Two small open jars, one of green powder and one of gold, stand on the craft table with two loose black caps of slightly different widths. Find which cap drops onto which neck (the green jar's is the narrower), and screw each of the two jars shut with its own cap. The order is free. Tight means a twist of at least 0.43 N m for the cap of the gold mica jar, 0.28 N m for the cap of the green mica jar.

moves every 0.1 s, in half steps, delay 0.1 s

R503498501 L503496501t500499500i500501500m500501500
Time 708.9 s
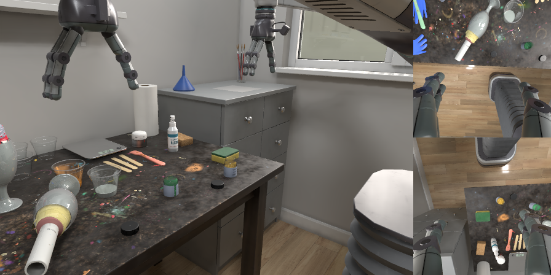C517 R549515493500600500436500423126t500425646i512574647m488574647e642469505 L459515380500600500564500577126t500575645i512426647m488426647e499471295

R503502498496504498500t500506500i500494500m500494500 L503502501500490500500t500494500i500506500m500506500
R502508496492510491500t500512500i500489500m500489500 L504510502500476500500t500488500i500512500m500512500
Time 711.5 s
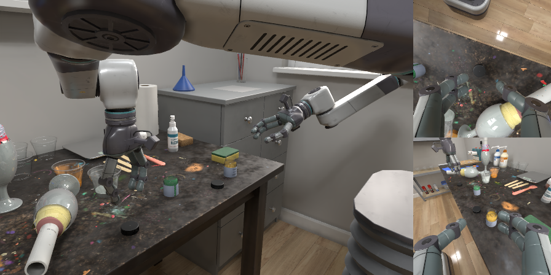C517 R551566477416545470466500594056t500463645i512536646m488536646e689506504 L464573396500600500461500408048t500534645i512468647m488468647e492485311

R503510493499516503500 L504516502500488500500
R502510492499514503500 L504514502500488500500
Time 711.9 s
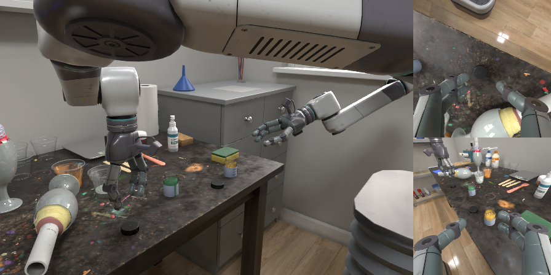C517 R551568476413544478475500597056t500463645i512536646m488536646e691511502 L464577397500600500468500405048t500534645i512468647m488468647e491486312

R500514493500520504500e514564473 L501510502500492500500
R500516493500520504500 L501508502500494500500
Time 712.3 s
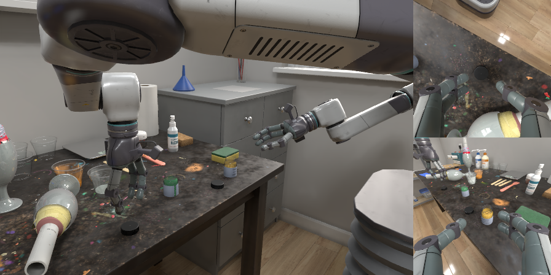C517 R550572475409541492491499600056t500463645i512536646m488536646e695526496 L464580398500600500474500403048t500534645i512468647m488468647e491487314

R500520493499522505500 L503506501500492500500
R491538494500520504500e496576458 L503504501
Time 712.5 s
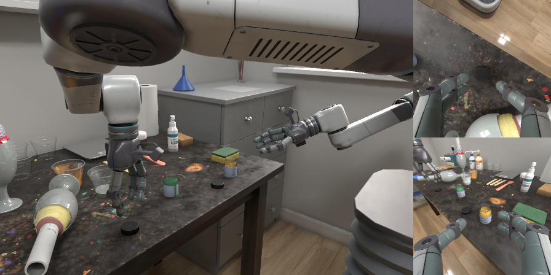C517 R550574475408539497497500600056t500463645i512536646m488536646e695529494 L464580398500600500477500403048t500534645i512468647m488468647e491487314

R481558493499518503500e487600440 L502500499
R479556496499512503500e485590441
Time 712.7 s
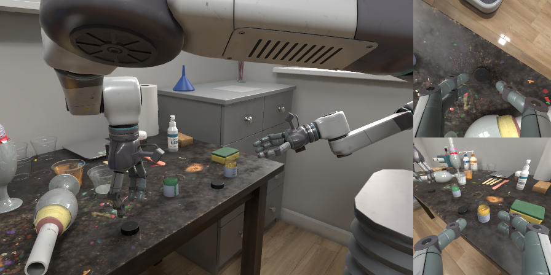C517 R549578475408538504504500600056t500463645i512536646m488536646e695536490 L464581398500600499478499402048t500534645i512468647m488468647e491487315

R486540499e489558458
R493520500e491530477
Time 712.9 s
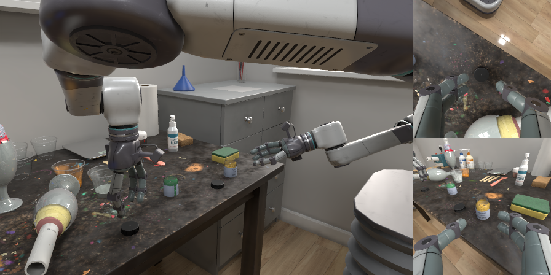C517 R547584475408537507508500600056t500463645i512536646m488536646e694546483 L464581398500600499478500402048t500534645i512468647m488468647e491487315

R499506498e493510492
Re496502500
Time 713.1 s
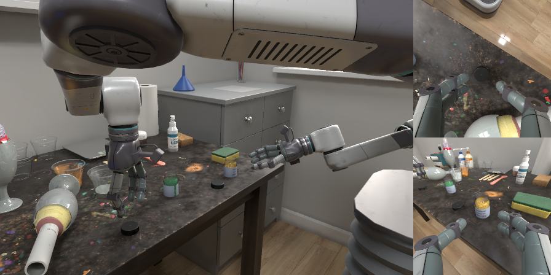C517 R546586475408537507508500600056t500463645i512536646m488536646e693550480 L464581398500600499478500402048t500534645i512468647m488468647e491487315

hold
hold
hold
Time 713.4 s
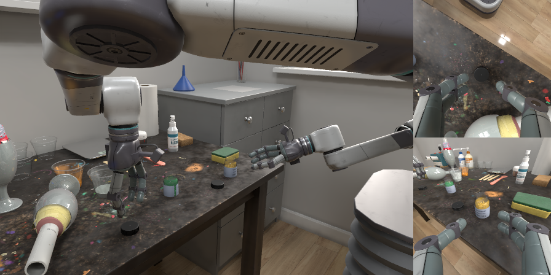C517 R546586475408537507508500600056t500463645i512536646m488536646e693550480 L464581398500600499478500402048t500534645i512468647m488468647e491487315

hold
R502496499
R503494498 L503494498
hold
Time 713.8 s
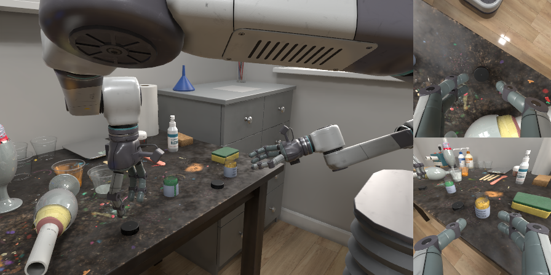C517 R546586474408537507508500600056t500463645i512536646m488536646e693550480 L464581398500600499478500402048t500534645i512468647m488468647e491487315

hold
hold
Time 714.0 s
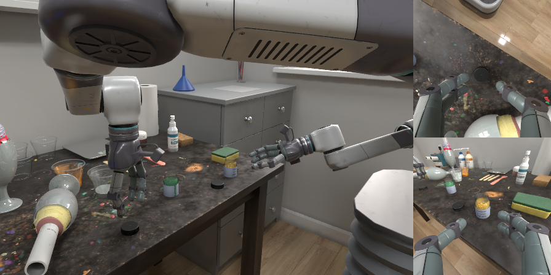C517 R546586474408537507508500600056t500463645i512536646m488536646e694550480 L464581398500600500478500402048t500534645i512468647m488468647e491487314

R485506502t500501500i500499500m500499500e482516494 L502510499t500499500i500502500m500502500
R467516504e466534486 L500524500t500495499i500505499m500505499
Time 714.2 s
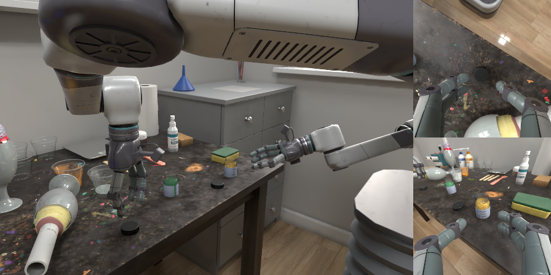C517 R546586474408537507508500600056t500463645i512536646m488536646e693551480 L464581398500600500478500402048t500534645i512468647m488468647e491487315

R448524503e449548477 L497540499t500499500i500501500m500501500
R439526504e440544482 L497548499i500499500m500499500
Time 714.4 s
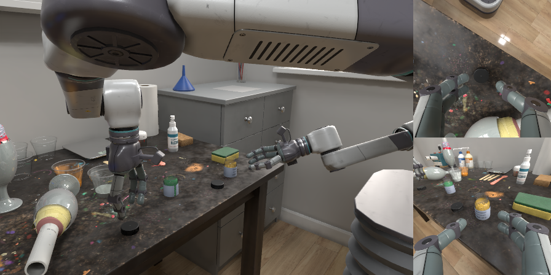C517 R541588475408537507508500600055t500464645i512535646m488535646e688556478 L464584398500600500478500403043t500531645i512471647m488471647e491489316

R442518505e439532492 L499546498
R453510503 L502538499
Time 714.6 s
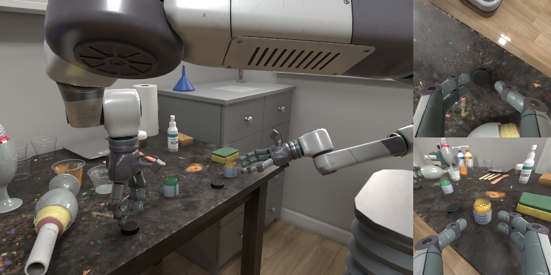C517 R534591475407537507508500600054t500464645i512535646m488535646e682560476 L464590398500600499478499402045t500532645i512470647m488470647e490491317

R468502501 L502522499
R478498502 L503514498
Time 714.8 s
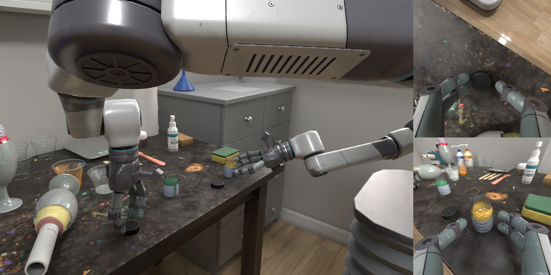C517 R530592476408537507508500600054t500464645i512535646m488535646e678561476 L464594398500600499478499403046t500532645i512469647m488469647e490493318

R489498502
R497500499t500503500i500497500m500497500 Lt500498500i500503500m500503500
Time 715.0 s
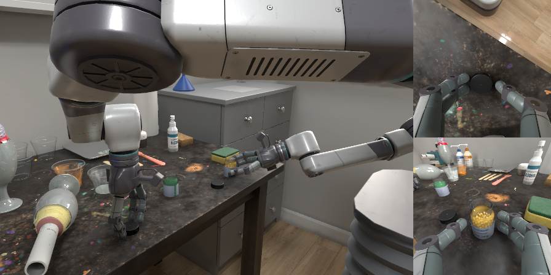C517 R528592476407537507508500600054t500464645i512535646m488535646e677561476 L464595398500600499478500402046t500532645i512469647m488469647e490493318

Rt500505500i500495500m500495500 Lt500495500i500505500m500505500
Rt500505500 Li500505500
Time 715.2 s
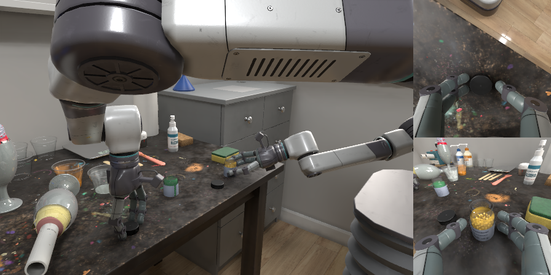C517 R527592476408537507508500600052t500465646i512534646m488534646e676561476 L464595398500600500478500402044t500531645i512470647m488470647e490493318

Rt500505500i500495500m500495500 Lt500495500i500505500m500505500
Rt500505500i500495500m500495500 Lt500495500i500505500m500505500
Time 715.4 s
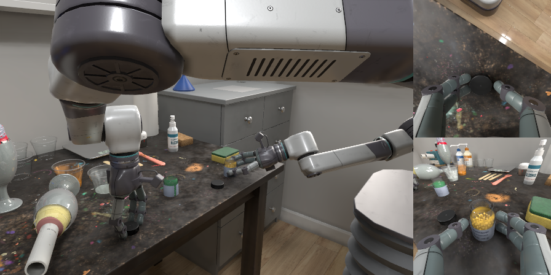C517 R527593476408537507508500600046t500468646i512531646m488531646e676561476 L464595398500600500478500402037t500528645i512474647m488473647e490493318

Rt500505500i500495500m500495500 Li500505500m500505500
Rt500505500i500495500m500495500 Lt500499500i500501500m500501500
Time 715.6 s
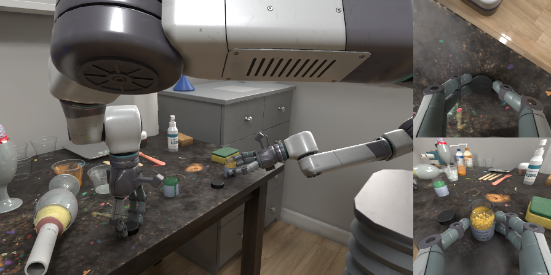C517 R527592476408537507508500600041t500470646i512529646m488529646e676561476 L464595398500600500478500402035t500527645i512475647m488475647e490493318

Rt500501500i500499500m500495500 L502498499t500494498i500505498m500505498
Rt500504499i500498500m500498500 Lt500488496i500509497m500509497
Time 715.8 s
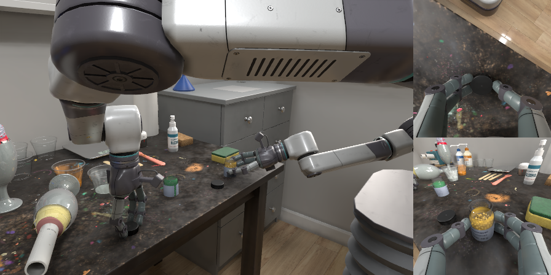C517 R527592476408537507508500600037t500472646i512527647m488527647e676561476 L464595398500600500478500402034t500527646i512476647m488475647e490493318

Rt500510497i500494498m500494498 Lt500484495i500511497m500511497
Rt500516495i500489497m500490497
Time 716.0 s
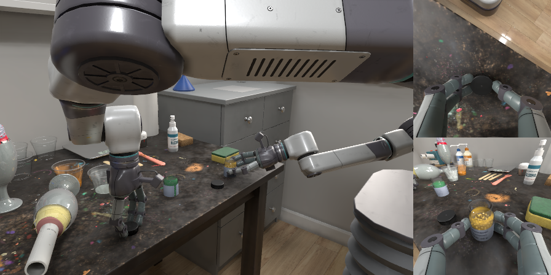C517 R527592476408537507508500600036t500473646i512527647m488526647e676561476 L464595398500600500478500402031t500525645i512477646m488476646e490493318

Rt500516495i500488497m500489497 Li500511497m500511497
Ri500488497m500488497 Li500512497m500512497
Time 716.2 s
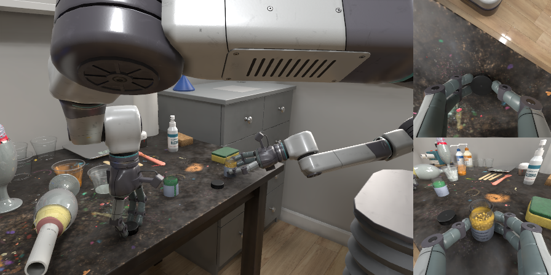C517 R527592476408537507508500600035t500474645i512526646m488526646e676561476 L464595398500600500478500402031t500525645i512477646m488476646e490493318

L503490501
R503500501t500516495 L505480504
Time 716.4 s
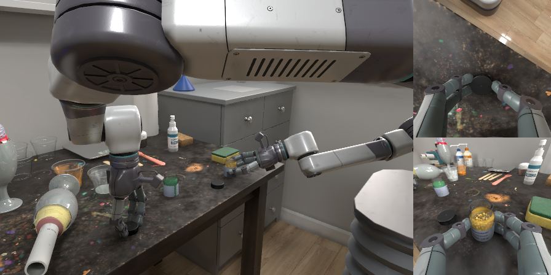C517 R527592476408537507508500600035t500474645i512526646m488526646e676561476 L464595398500600499478500403031t500525645i512477646m488476646e490493318

L512456512
L521436523
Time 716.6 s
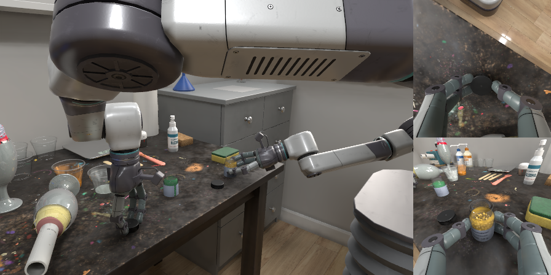C517 R527593476408537507508500600035t500474645i512526646m488526646e676561476 L465591399500600500478500402031t500525645i512477646m488476646e490492318

L532420537
L543416551500502500500
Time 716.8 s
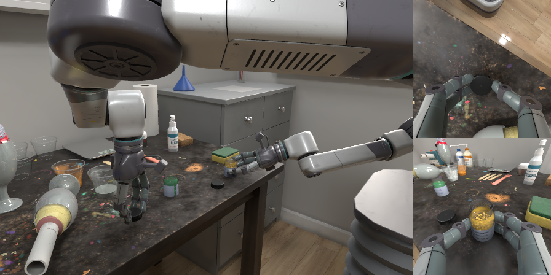C517 R527593476408537507508500600035t500474645i512526646m488526646e676561476 L467583402500600500478500402031t500525645i512477647m488476646e490488319

L554434566500506500500
L564454578500508500500e501478563
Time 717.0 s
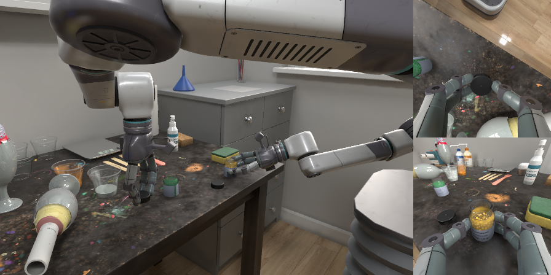C517 R527593476408537507508500600035t500474645i512526646m488526646e676561476 L471577407500600500477500403031t500525645i512477647m488476646e490487320

L573474589500510500500e503484578
L575488593500512500500e506492587
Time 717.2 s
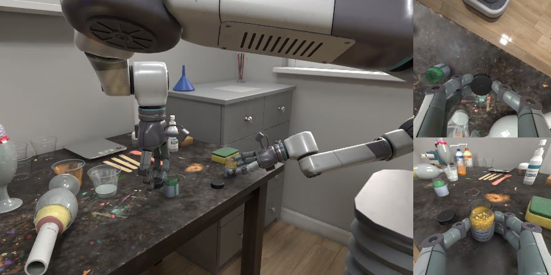C517 R527593476408537507508500600035t500474645i512526646m488526646e676561476 L480573418500600500473500404031t500525645i512477647m488476646e491483330

L577494596500514500500
L576492594500514500500
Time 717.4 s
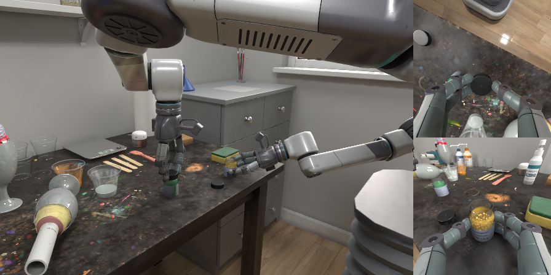C517 R527593476408537507508500600035t500474645i512526646m488526646e676561476 L486573426500600500469500405031t500525645i512477647m488476646e491483335

L579492595502514499500
L578492593502514499500
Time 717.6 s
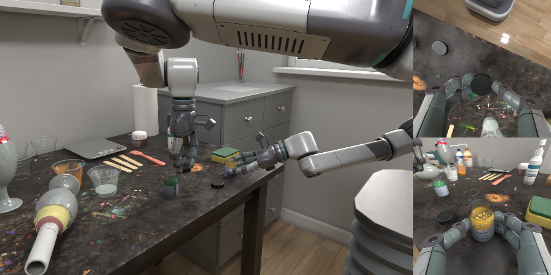C517 R527593476408537507508500600035t500474645i512526646m488526646e676561476 L494573436500600499464499407031t500525645i512477647m488476646e493483344

L575492593500512500500
L578494593500512500500
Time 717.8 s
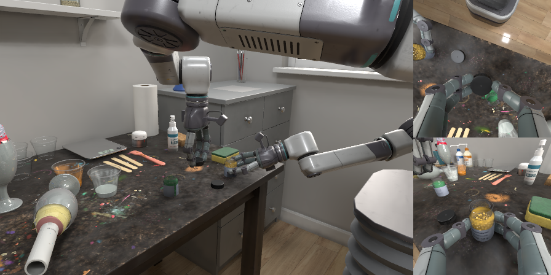C517 R527593476408537507508500600035t500474645i512526646m488526646e676561476 L503572448500600499459499409031t500525645i512477647m488476646e497485359

L579492595503514501500
L573494589503514501500
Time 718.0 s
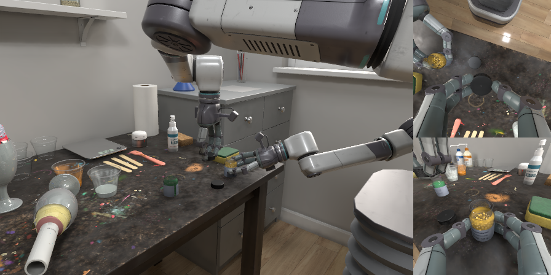C517 R527593476407537507508500600035t500474645i512526646m488526646e676561476 L512572458500600499455500411031t500525645i512477647m488476646e502486368

L567500583502512499500
L556510569500508500500
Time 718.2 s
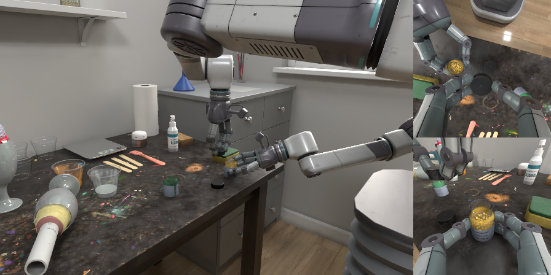C517 R527593476407537507508500600035t500474645i512526646m488526646e676561476 L519572468501600500450500413031t500525645i512477647m488476646e507488378

L540520546
L528524530503502501500
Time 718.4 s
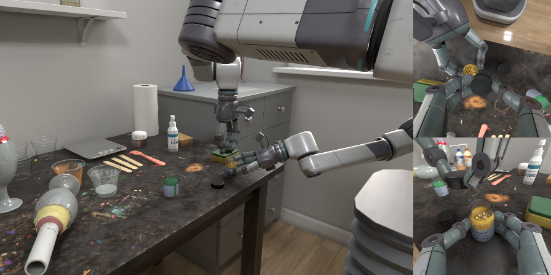C517 R528593476407537507508500600035t500474645i512526646m488526646e676561476 L524574473500600499449499414031t500525645i512477647m488476646e512491383

L515524517
L508514509
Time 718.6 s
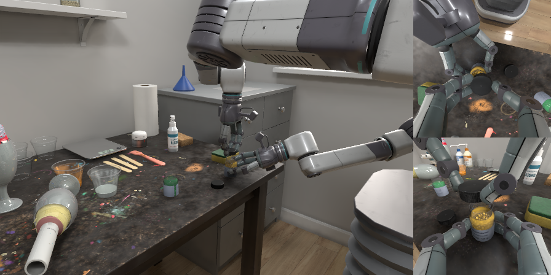C517 R528593476407537507508500600035t500474645i512526646m488526646e676561476 L526577476500600500449500414031t500525645i512477647m488476646e514493385

L504506502
hold
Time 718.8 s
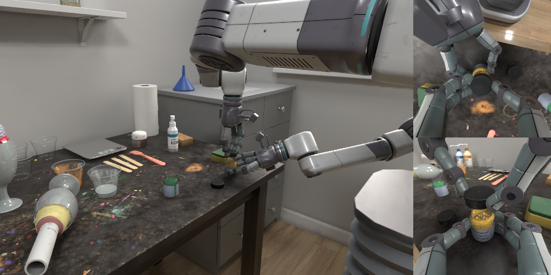C517 R528593476407537507508500600035t500474645i512526646m488526646e676561476 L526578476500600500449500414031t500525645i512477647m488476646e514494386

hold
hold
hold
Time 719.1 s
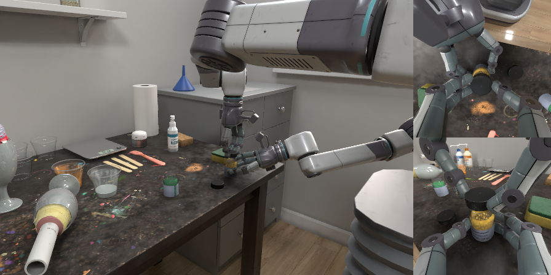C517 R528593476407537507508500600035t500474645i512526646m488526646e676561476 L526578476500600500449500414031t500525645i512477647m488476646e514494386

hold
L500498496
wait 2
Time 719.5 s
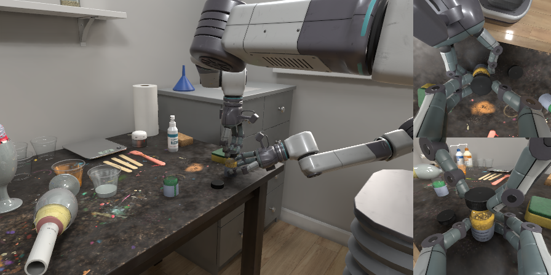C517 R528593476407537507508500600035t500474645i512526646m488526646e676561476 L526578476500600500449500414031t500525645i512477647m488476646e514494386

hold
L501498497500498500500
L502498499
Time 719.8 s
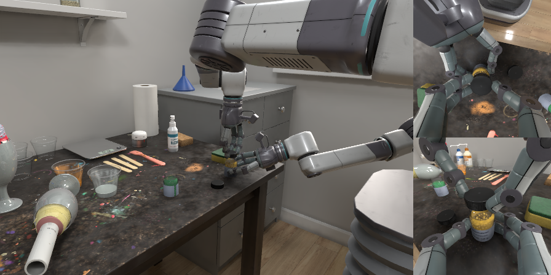C517 R528593476407537507508500600035t500474645i512526646m488526646e676561476 L526578476500600500449500414031t500525645i512477647m488476646e514494386

L503500498500496500500
L503500498500494500500
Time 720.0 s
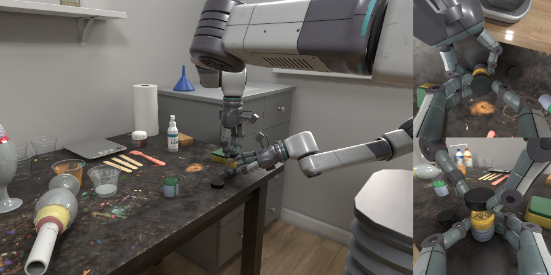C517 R528593476407537507508500600035t500474645i512526646m488526646e676561476 L526578476500600500450500414031t500525645i512477647m488476646e514494386

L501502497500488500500
L501504497500484500500e507500508
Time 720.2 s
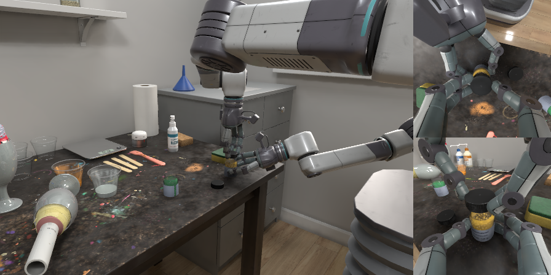C517 R528593476407537507508500600035t500474645i512526646m488526646e676561476 L526579476500600500452500412031t500525645i512477647m488476646e515494386

L501504497500480500500
L501504497500480500500
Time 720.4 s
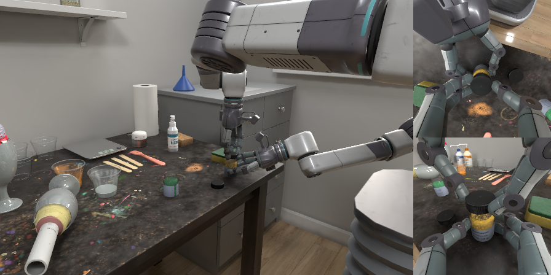C517 R528593476408537507508500600035t500474645i512526646m488526646e676561476 L526579476500600500458500409031t500525645i512477647m488476646e515493387

L501506497500480500500
L501508497500480500500
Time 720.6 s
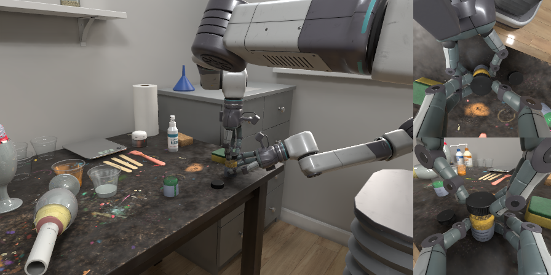C517 R528593476407537507508500600035t500474645i512526646m488526646e676561476 L526580476500600500463500407031t500525645i512477647m488476646e515493387

L501506497500482500500
L501504497500486500500
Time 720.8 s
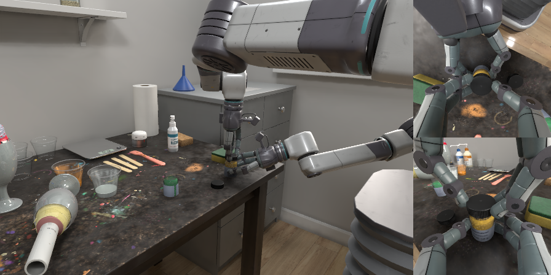C517 R528593476407537507508500600035t500474645i512526646m488526646e676561476 L527581476500600500472500404031t500525645i512477646m488476646e515494387

L501502497501490502500
hold
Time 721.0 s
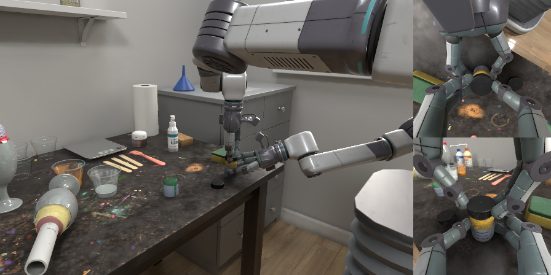C517 R528593476407537507508500600035t500474645i512526646m488526646e676561476 L527581476500600500476500403031t500525645i512477646m488477646e516494387

L499502498500500500500
hold
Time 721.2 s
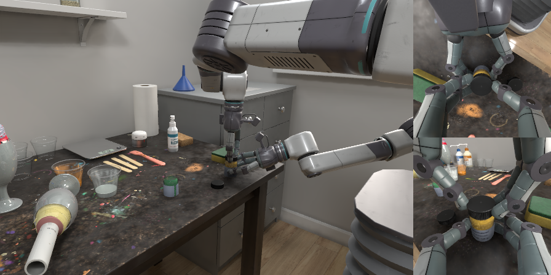C517 R528593476407537507508500600035t500474645i512526646m488526646e676561476 L527581476500600500477500403031t500525645i512477646m488477646e516494387

hold
Rt500519494i500485496m500485496 L500502496500522500500t500482494i500514496m500514496
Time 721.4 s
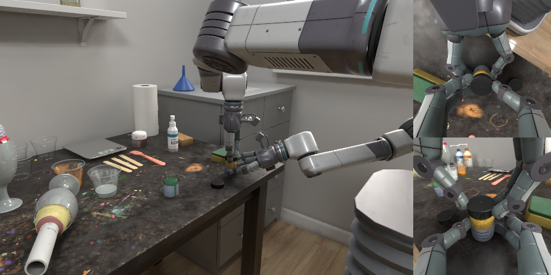C517 R528593476407537507508500600035t500474645i512526646m488526646e676561476 L526581477500600500477500403031t500525645i512477646m488477646e516494387

Rt500528488i500477493m500478493 L500502496500544500500t500472488i500521492m500521492
R501498497500498500500t500531486i500475491m500475491 L500502496500570500500t500470486i500524491m500523491
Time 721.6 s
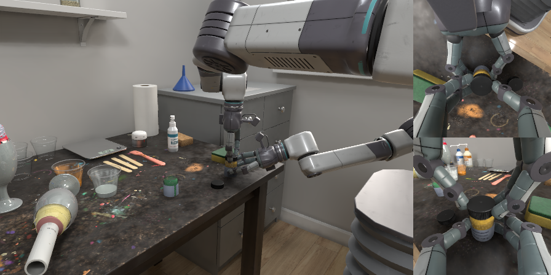C517 R528593476407537507508500600034t500475645i512526646m488526646e676561476 L526581476500600500468500405031t500524645i512477646m488477646e515495387

R501498497500494500500 L500502496500588500500t500469486m500524491
R499498498500488500500t500531486i500475491 L498502497500602500500i500524491
